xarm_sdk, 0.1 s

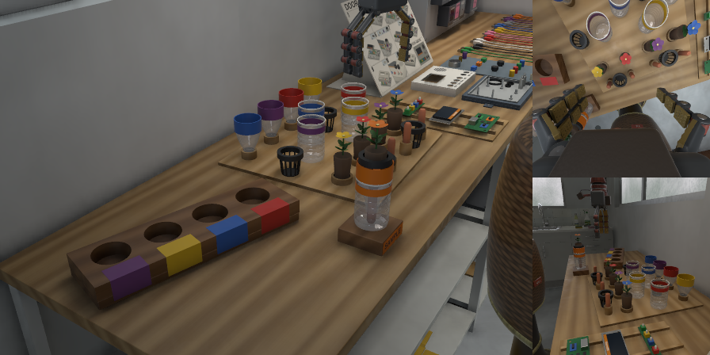R 493 73 252, 0 0 -100, 0 -100 0, 132. Base. Camera -303 927 614, 72 -51 -47, -59 -81 -3
arm.set_servo_cartesian([492.9, 73.1, 251.9, 179.9, 0.1, 0.0])
arm.set_gripper_position(850)
base.move(0.0, 0.0, 0.0)

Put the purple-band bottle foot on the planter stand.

arm.set_servo_cartesian([505.7, 78.5, 243.6, 179.8, 0.2, 2.0])
arm.set_gripper_position(592)
base.move(-0.1, -0.1, 0.0)
